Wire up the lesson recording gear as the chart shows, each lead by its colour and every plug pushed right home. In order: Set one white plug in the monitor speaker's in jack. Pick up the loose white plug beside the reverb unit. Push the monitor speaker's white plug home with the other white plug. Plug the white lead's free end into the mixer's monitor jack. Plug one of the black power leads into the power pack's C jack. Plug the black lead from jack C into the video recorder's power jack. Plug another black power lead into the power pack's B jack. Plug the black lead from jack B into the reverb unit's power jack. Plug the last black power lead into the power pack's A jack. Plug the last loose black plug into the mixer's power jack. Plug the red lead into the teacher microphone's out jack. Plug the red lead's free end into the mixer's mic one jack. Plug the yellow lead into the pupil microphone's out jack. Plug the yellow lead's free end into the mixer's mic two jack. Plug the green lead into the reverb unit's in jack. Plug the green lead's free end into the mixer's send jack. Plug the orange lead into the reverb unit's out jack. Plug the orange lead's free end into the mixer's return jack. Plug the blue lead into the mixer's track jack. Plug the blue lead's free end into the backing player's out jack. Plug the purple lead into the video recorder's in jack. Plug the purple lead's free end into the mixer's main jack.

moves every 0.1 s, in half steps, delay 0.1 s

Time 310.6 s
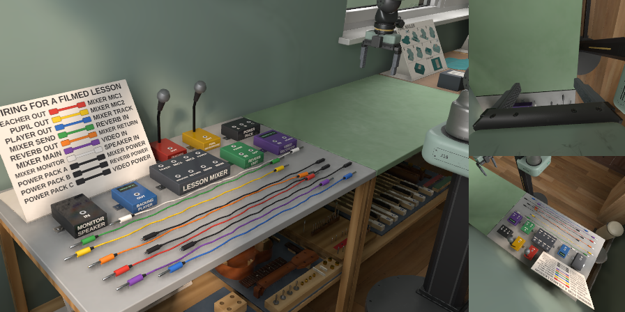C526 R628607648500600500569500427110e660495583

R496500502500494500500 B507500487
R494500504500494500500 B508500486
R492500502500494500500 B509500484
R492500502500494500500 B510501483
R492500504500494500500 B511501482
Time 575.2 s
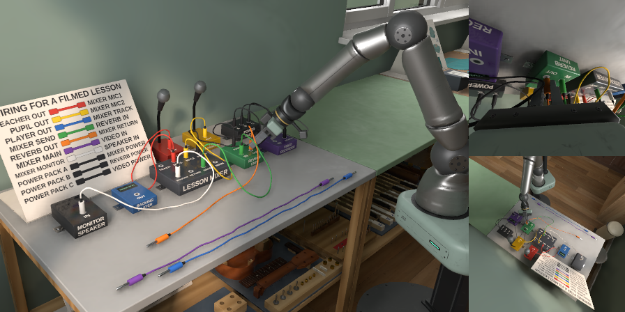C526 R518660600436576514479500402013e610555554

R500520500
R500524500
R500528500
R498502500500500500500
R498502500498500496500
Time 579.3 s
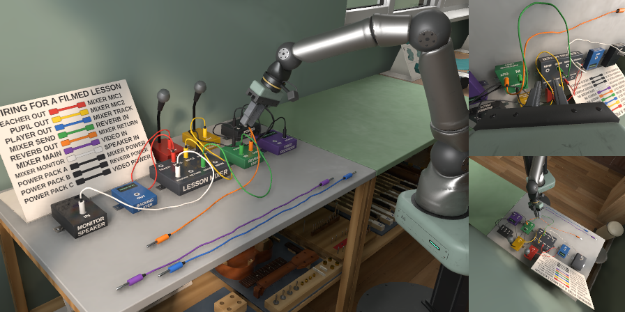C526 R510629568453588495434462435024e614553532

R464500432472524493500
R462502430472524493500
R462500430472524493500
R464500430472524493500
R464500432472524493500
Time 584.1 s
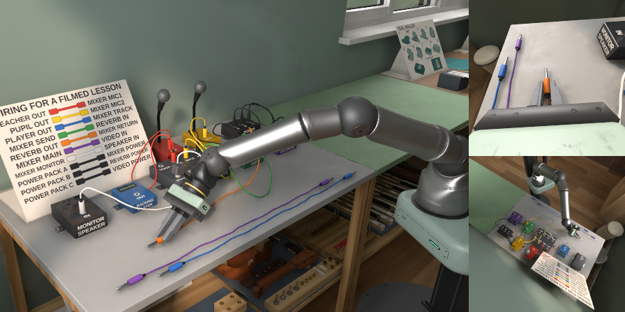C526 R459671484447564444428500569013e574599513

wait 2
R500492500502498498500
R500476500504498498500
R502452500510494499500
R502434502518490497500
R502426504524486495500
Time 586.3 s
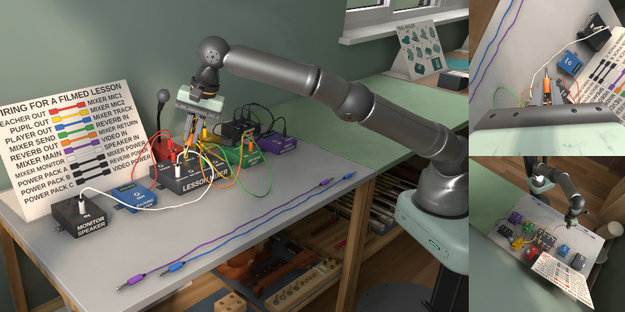C526 R475621525477597508403476505013e573594526

R498500586532482494500
R496500582532482496500e498508498
R492510580532484494500e498514492
R488520573532484494500e499514486
R487538563532482494500e504508464
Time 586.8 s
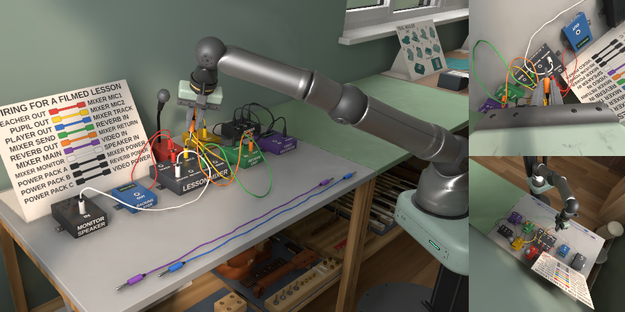C526 R474622546479593531403483485013e572597527

R490554548532482496500e511506439
R494566530534482496500
R499572516532484496500
R500574508524488495500
R500570504516490497500
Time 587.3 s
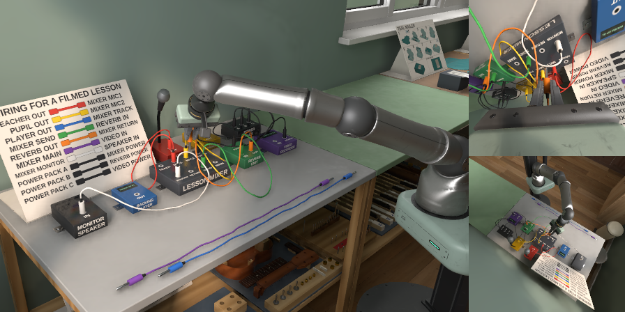C526 R471639558476579556407497464013e575602510

R500554500510494499500
R500534498
R500518500
R500506498
hold
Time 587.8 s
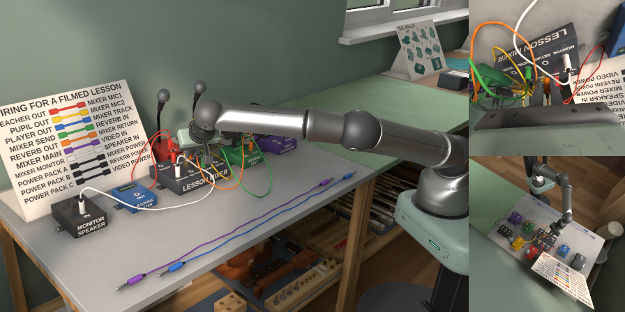C526 R471649558475576560408500461013e575605506

hold
hold
R500502500
R502506498
R502510498
R500512498
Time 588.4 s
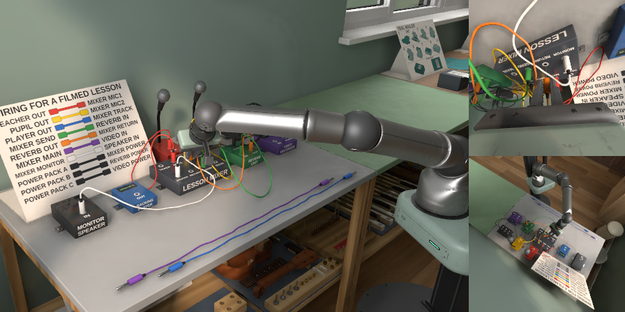C526 R472650558475576560408500461013e575606505

R500512500
R502512500
R502512500
R500512498
R500512500
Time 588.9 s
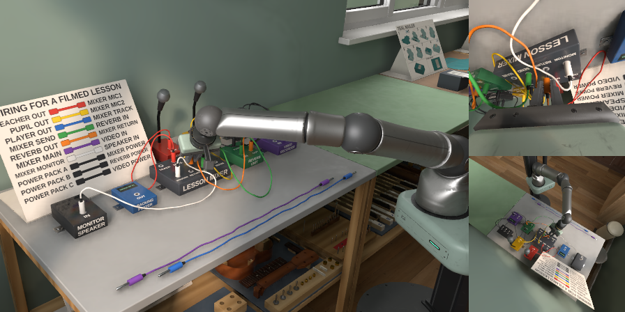C526 R472653558475576560408500461013e575607504

R500512500
R500512500
R500514500
R500516500
R500518500
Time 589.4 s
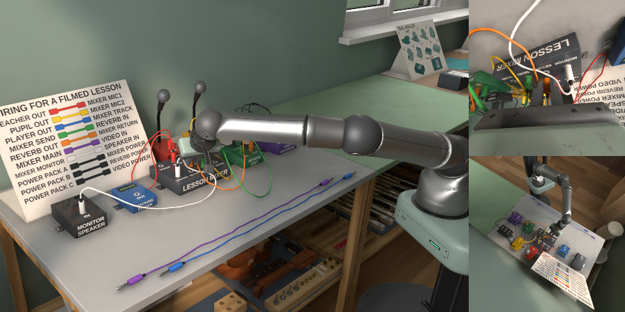C526 R472656558474576560408500461013e575608503

R500516500
R500518500
R500522500
R500524500
R500528500
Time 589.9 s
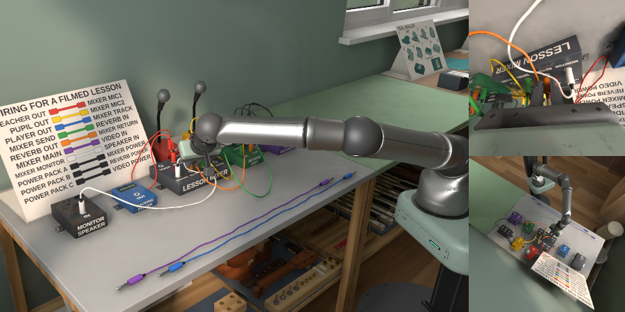C526 R472657558474575561408500461013e575608503

R500532500
R500526500
R500524500
R500528500
R500532500
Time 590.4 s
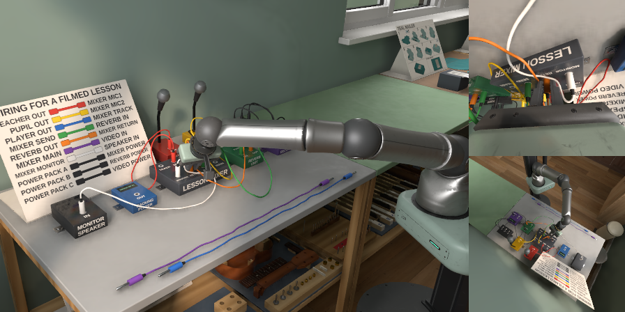C526 R472659558474575561408500461013e575609502

R498502500500500500500
R498502500498500498500
hold
hold
hold
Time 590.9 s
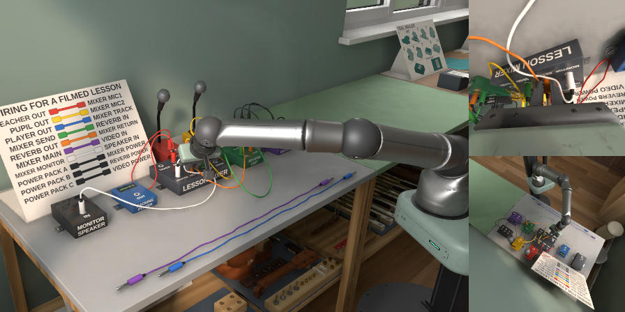C526 R472659558474575561408500461013e575609503

hold
R500504500498500500511
hold
R500500500498500500500
R502494496
R505488490
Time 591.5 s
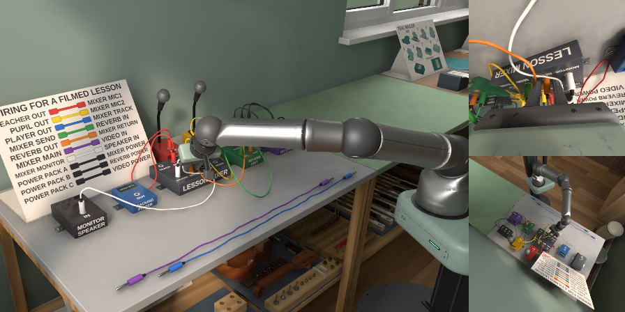C526 R472659557474576560408500461023e575609503

R507472480
R509454474
R509450474
R509458480
R505474488
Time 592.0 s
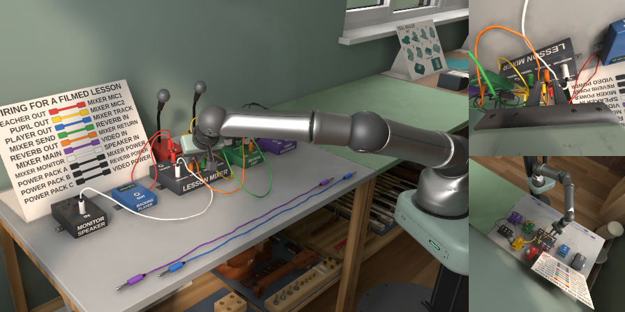C526 R474649552474576560408500461024e579603501

hold
hold
hold
R500500500
R500496500
R500488500500500498500
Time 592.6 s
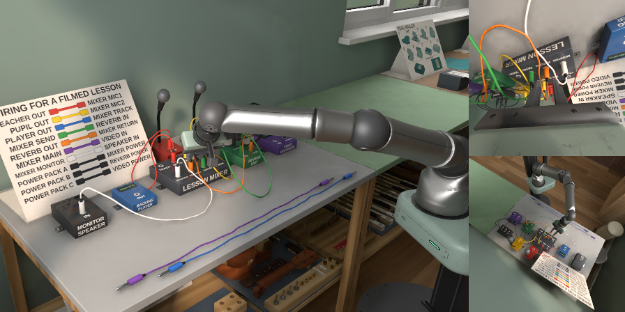C526 R475647551474576560408500461024e579602501

R502474500498496496500
R506456500497492490500
R512442501497488484500
R524442501495482478500
R540450500495478474500
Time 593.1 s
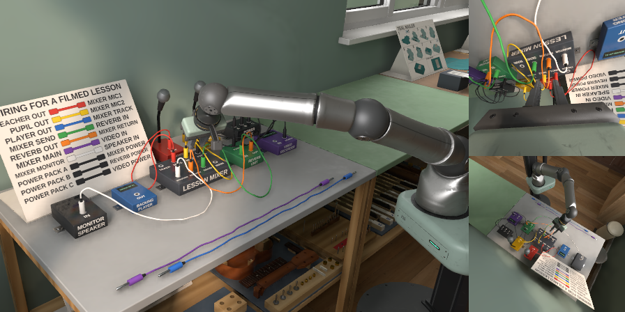C526 R477635551478581555413510452024e580595506

R556464505493476472500
R566478505493476472500
R574490506493476472500e541450488
R576498506494478470500
R578500508494478470500
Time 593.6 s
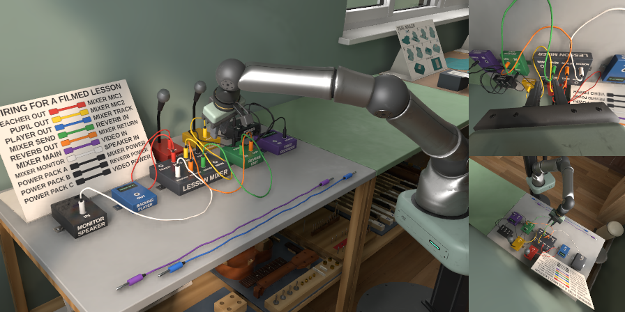C526 R496629553490588547432528432024e590581505

R578500508493476472500
R578502506495476472500
R576502506495478472500
R578500508494478470500
R578500508494478470500
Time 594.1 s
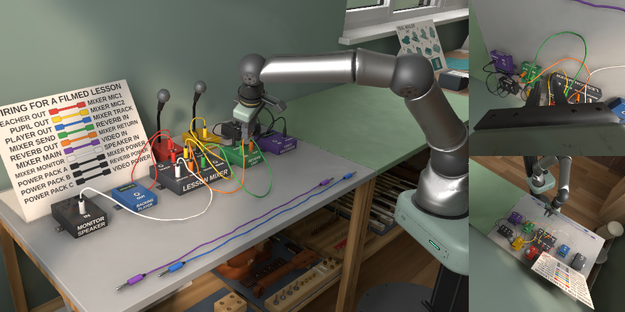C526 R515630555502591542455538419024e600571506

R578500508493478472500e536470506
R578500506493476472500
R578498508494476470500
R578498510494478470500
R578498508493478472500
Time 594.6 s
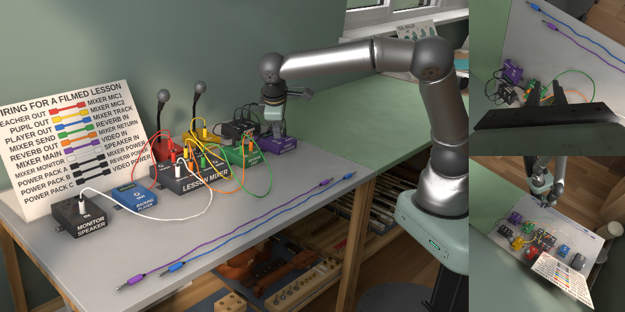C526 R539630558520590538489541409024e612560510

R578498508495476472500
R576498510495476472500
R576500508494478470500
R578502510494478470500e535480516
R576504510493476472500
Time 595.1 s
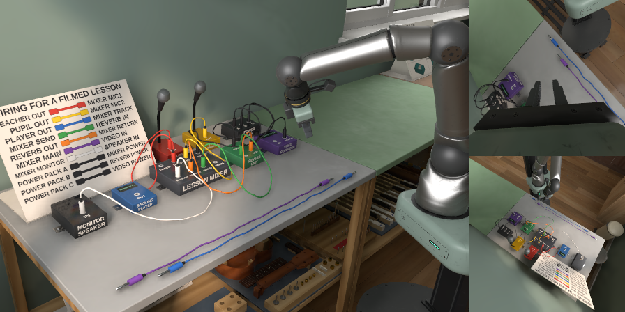C526 R560630560535585540521534408024e623552516

R574510510493478472500
R572520510496478470500
R564532507496476470500
R556542507493476472500
R546552508493478472500
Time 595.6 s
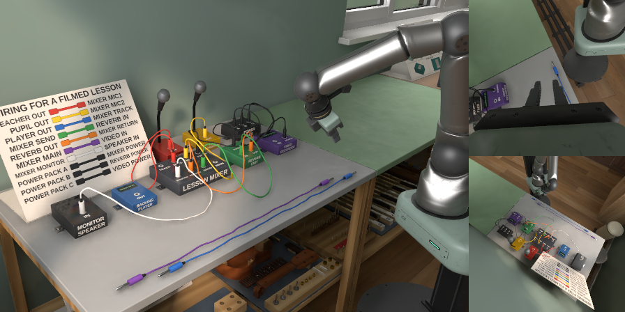C526 R579637563548575545549520415024e629549520

R536560506493478472500
R522566503493478474500
R514566503495480476500e450534457
R508566502497484482500
R504562500497490488500
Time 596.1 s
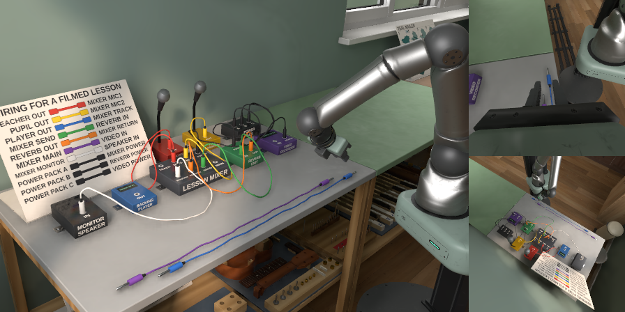C526 R585654564555565552567502426024e617557510

R500544502
R500526500500498500500
R500512500
hold
hold
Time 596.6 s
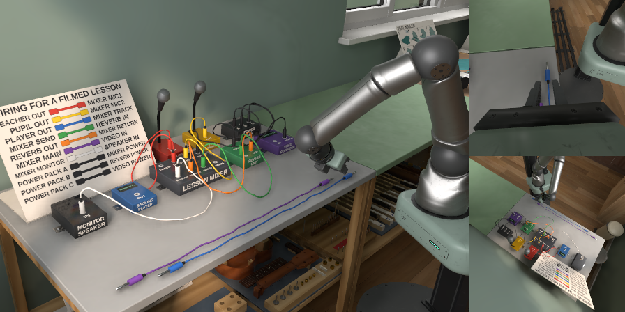C526 R585661565556564553569500427024e612561508

hold
hold
R510504507
R519508515500502500500
R527512523
R531516526498502500500
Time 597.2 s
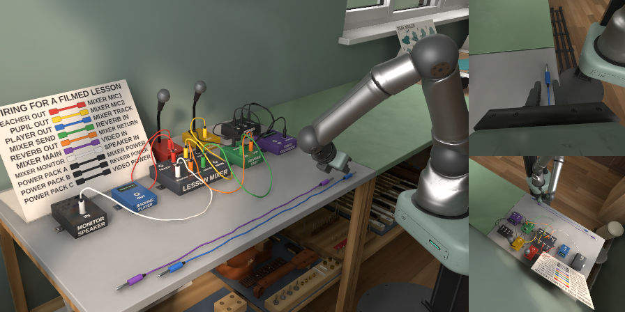C526 R589663568556564552568500427024e612560509

R529522524498502500500
R521526519
R511526511
R506522504
R502516502
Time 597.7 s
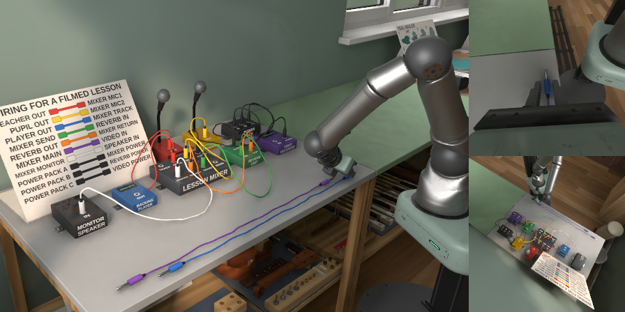C526 R594669572557564551567499426024e609562509

R500512500
R500508500
R500504500
R500504500500500500477
hold
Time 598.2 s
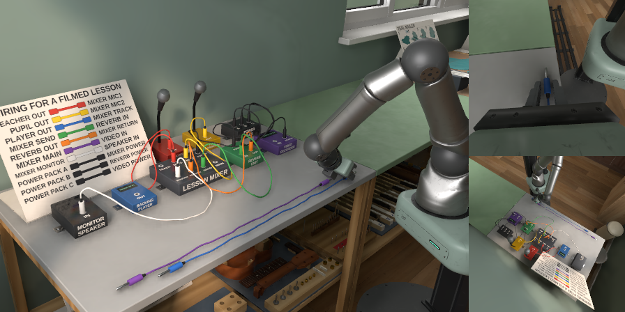C526 R594671572557564552567500426013e608563509

hold
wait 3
R502488498498502502500
R500470498498502504500e530478508
R500442500499506510500
R498418498501510516500
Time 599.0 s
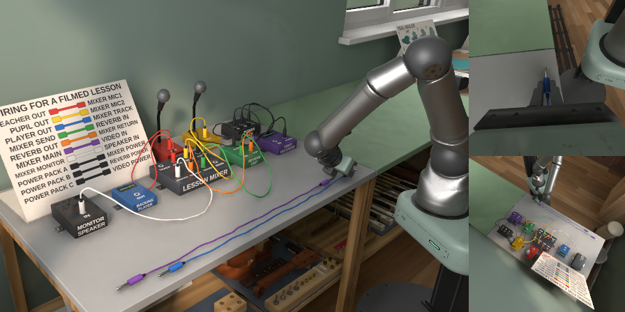C526 R594666572556566550566501425013e614558512

R496406500501514522500
R488402497501516524500
R478402499499518524500
R470406498499518524500
R454414498501518526500
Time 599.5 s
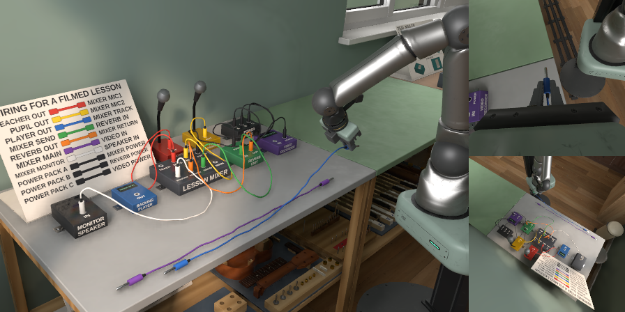C526 R590640571546578542553513417013e639544532

R438424497501518526500
R420438496501518526500
R408450495499518526500e460512456
R400468495499516526500
R396482497501516528500
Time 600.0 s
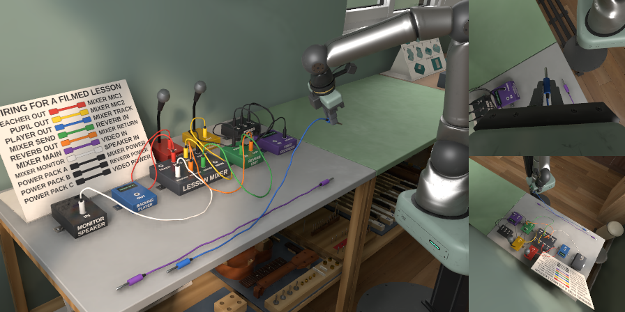C526 R570622570532588534534523409013e634546528

R392492496501518528500
R390496496499516528500
R390500496499516528500
R390502496501518528500
R388504494501516528500e433540484
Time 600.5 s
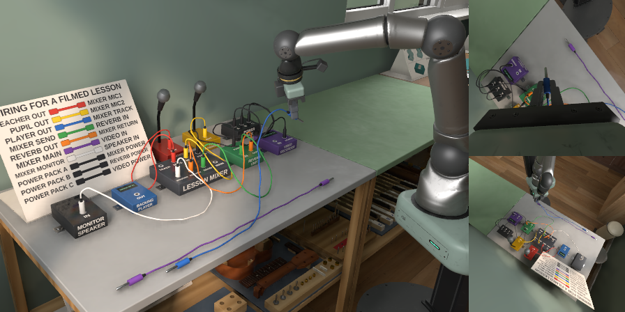C526 R540620569514594530512529405013e614555520

R390502494499516528500e436540491
R390500496498516530500e438540499
R390502498498516530500
R390502496499518528500
R390500498499518528500
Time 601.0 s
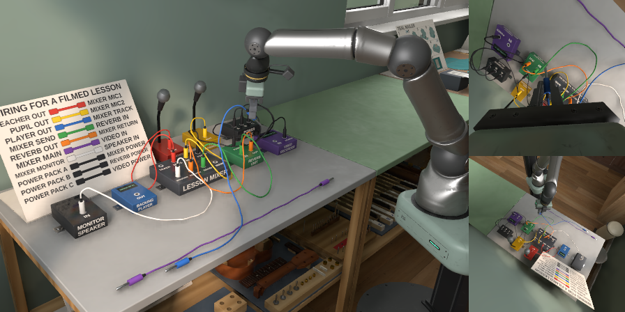C526 R510621567494596529489528405013e596567520

R390500498501516528500
R390500498499516528500
R390500496499516528500
R392498498498518530500
R398500497498518530500
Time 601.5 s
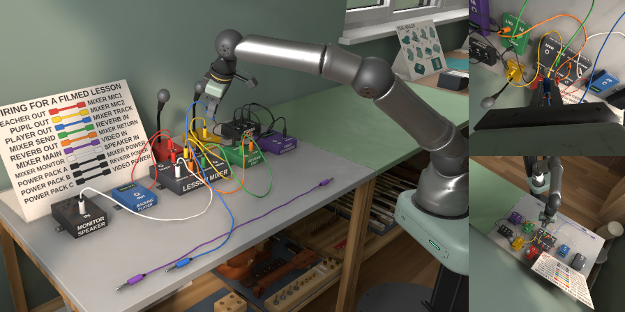C526 R483621566478593530469522407013e583580526

R406504499500516530500
R418518498499516528500
R430536498499516528500
R436562501499518528500
R440576499499516528500
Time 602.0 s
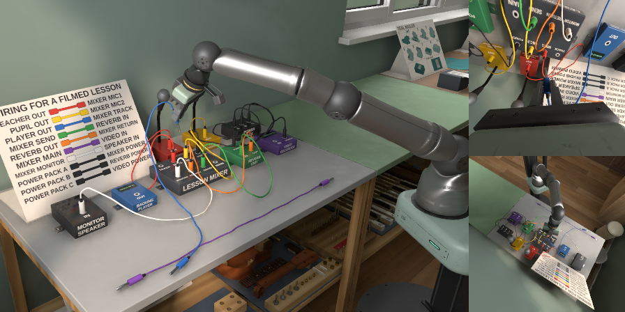C526 R458626566458584535449510415013e569600535

R454588502499514524500
R472586501501510518500e497526452
R486568499501506510500e498522464
R494544502e499514480
R500520500500502502500e501504490
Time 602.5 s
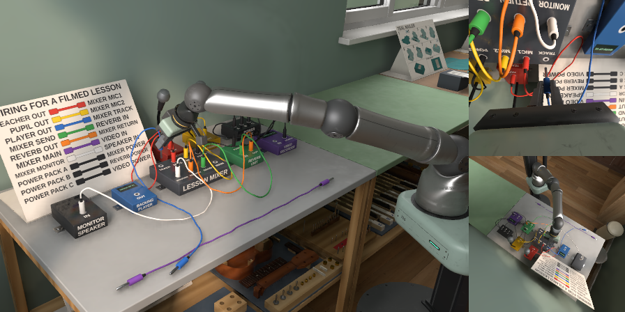C526 R449647565449577539440500420013e568607526

Re502500496
hold
hold
hold
hold
R500504502
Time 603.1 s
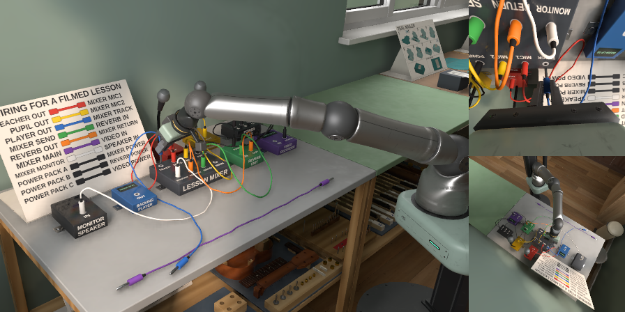C526 R449649565449576539439500421013e568607526

R500508502
R500512500
R500512498
R500512500
R502512500
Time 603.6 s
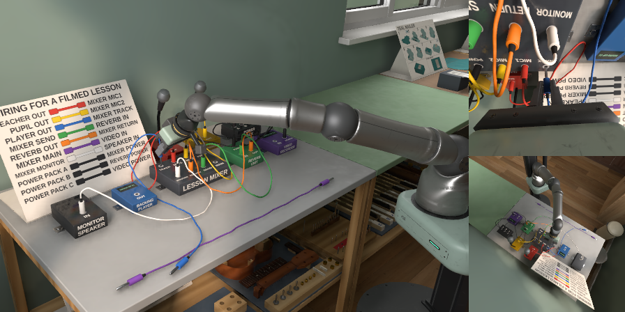C526 R449652566449576539439500421013e568608525

R502510500
R500514500
R502514500
R502512500
R502512502
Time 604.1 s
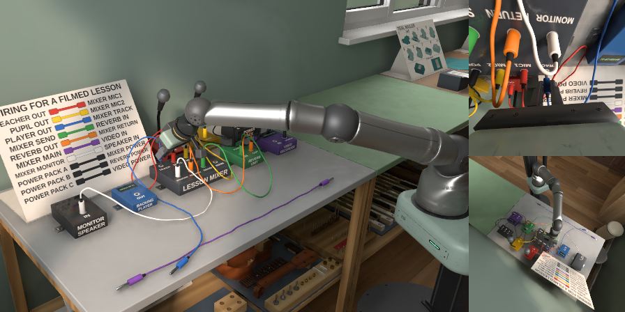C526 R449654566448576539439500420013e568608524

R502516502
R502520502
R502518500
R502518500
R502522502
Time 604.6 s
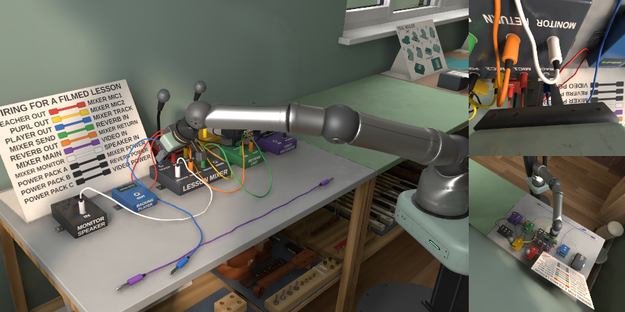C526 R449656565448575539440500420013e568609524

R502526502
R500528502
R500532502
R502526502
R502526502
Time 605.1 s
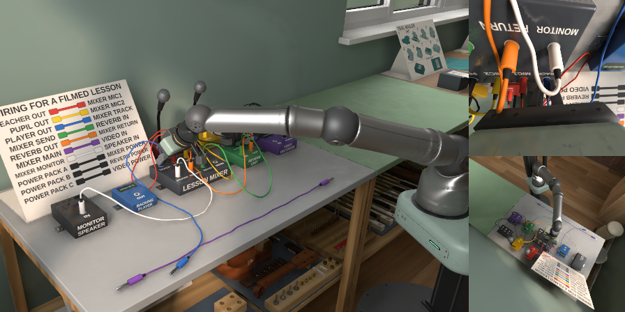C526 R449659565448576539440500420013e567610523

R502528502
R502532502
hold
R498502500500500500500
R500504500498500498500
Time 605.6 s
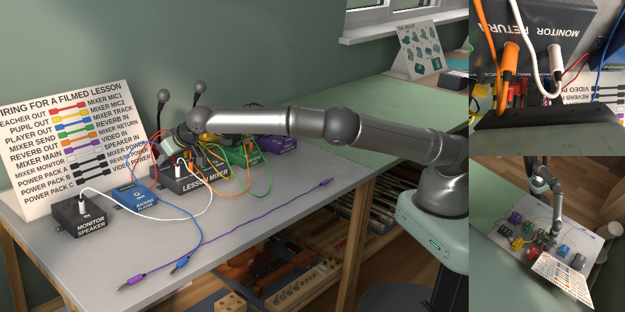C526 R449659565447575540440500420013e568609523

hold
hold
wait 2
R500504500500500498511
hold
R500502502498502498500
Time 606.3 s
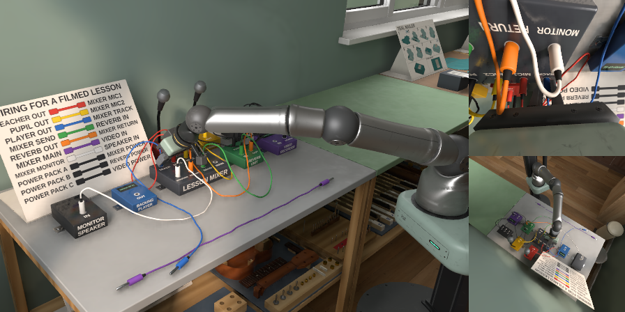C526 R449660565448576539440500420024e567610523

R504494498
R510488495500500500500
R517470487
R521456483
R521450483
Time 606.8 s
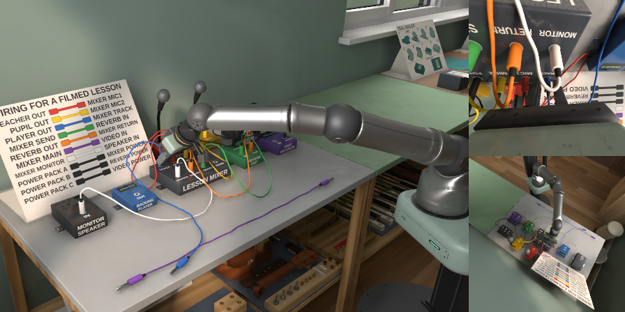C526 R451655564448576539440500420024e570604520

R517456487
R510472493
hold
hold
R500500500
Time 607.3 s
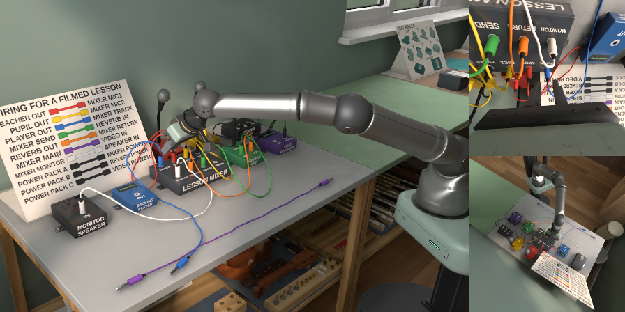C526 R454647561448576539440500420024e573599518

hold
R500494500
R500484500498502500500
R502466498494504500500
R502448494488508497500
R507442484482514495500
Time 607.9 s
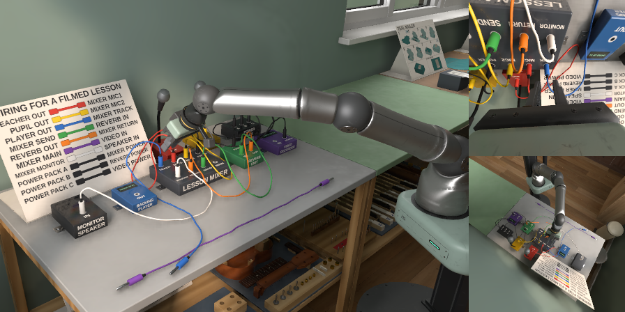C526 R455642561450578538438497422024e573598521

R509446472476520495500
R514456457474522495500
R521472445472522495500
R526486433472522495500
R526494427472522495500
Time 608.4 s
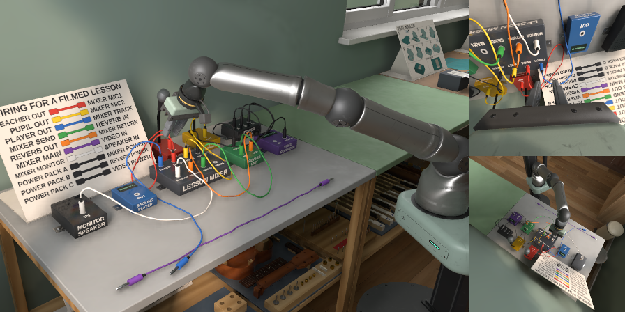C526 R459630550460588527424485437024e571599529

R526500427472522495500
R526502427470522494500
R524502425470522494500
R522502427472522495500
R520500425472520495500
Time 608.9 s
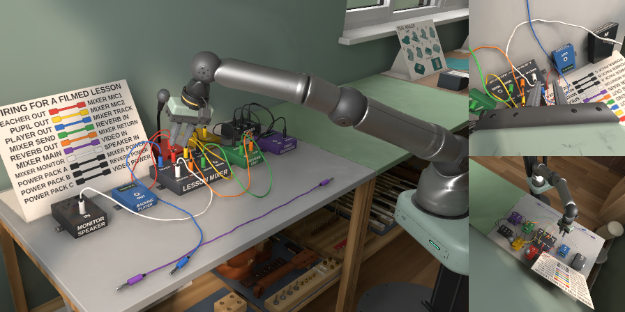C526 R466630530469595510411475461024e572597525

R518500425472520495500
R516502427472522495500
R516500425472522495500
R516500425472522495500
R516500425472522495500
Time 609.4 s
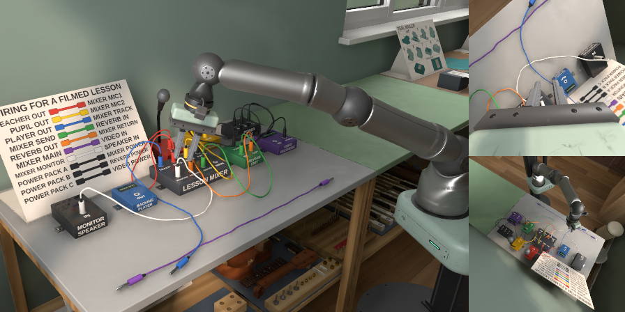C526 R471630509474596491405473487024e574595520

R518500425472522495500e520482465
R518504425472522495500
R518510427472522495500
R518514431472522497500
R518524433472522497500
